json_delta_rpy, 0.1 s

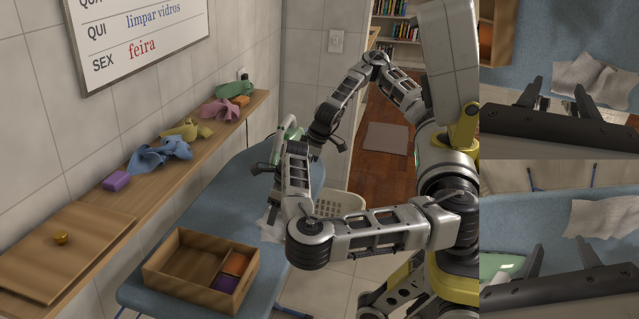R 418 -157 979, 29 3 -96, -11 99 0, 56. L 443 90 975, 22 -2 -98, -4 -100 2, 57. Base. Camera 236 941 1653, 30 -81 -50, -94 -33 -2

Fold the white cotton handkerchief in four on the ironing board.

{"right": {"position": {"x": 5.8, "y": 6.0, "z": -4.0}, "rotation": {"roll": 0.7, "pitch": -1.7, "yaw": -0.1}}, "left": {"position": {"x": 5.1, "y": -8.5, "z": -3.1}, "rotation": {"roll": -0.1, "pitch": -2.0, "yaw": -3.0}}}
